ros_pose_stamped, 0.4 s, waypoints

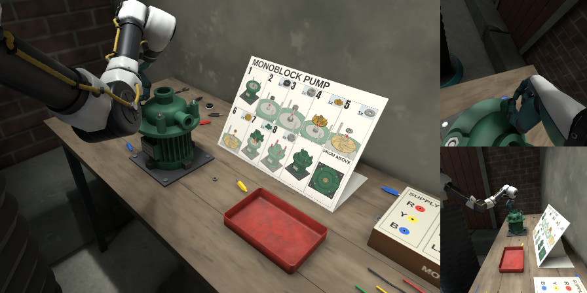R 517 -287 194, -1 -9 -100, 29 95 -9, 2, tips 19 34 106, 18 58 107, 6 44 63, -10 41 57, -22 41 51. Base. Camera -301 -446 592, 82 -7 -57, -10 -100 -1
pose: {position: {x: 0.5175, y: -0.2869, z: 0.1938}, orientation: {x: -0.146, y: -0.988, z: 0.046, w: 0.000}}
gripper: {position: 0.0023}
thumb: {thumb_x: 0.0189, thumb_y: 0.0338, thumb_z: 0.1061}
index: {index_x: 0.0185, index_y: 0.0578, index_z: 0.1069}
middle: {middle_x: 0.0061, middle_y: 0.0443, middle_z: 0.0633}
ring: {ring_x: -0.0102, ring_y: 0.0406, ring_z: 0.0574}
little: {little_x: -0.0215, little_y: 0.0410, little_z: 0.0512}
base: {forward: 0.0000, left: 0.0000, turn_left: 0.000}

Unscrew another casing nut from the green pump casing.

pose: {position: {x: 0.5183, y: -0.2888, z: 0.1929}, orientation: {x: -0.456, y: -0.889, z: 0.042, w: -0.013}}
gripper: {position: 0.0080}
thumb: {thumb_x: 0.0190, thumb_y: 0.0301, thumb_z: 0.1071}
index: {index_x: 0.0182, index_y: 0.0614, index_z: 0.1069}
middle: {middle_x: 0.0061, middle_y: 0.0437, middle_z: 0.0650}
ring: {ring_x: -0.0092, ring_y: 0.0396, ring_z: 0.0584}
little: {little_x: -0.0211, little_y: 0.0409, little_z: 0.0516}
base: {forward: 0.0002, left: 0.0000, turn_left: 0.000}
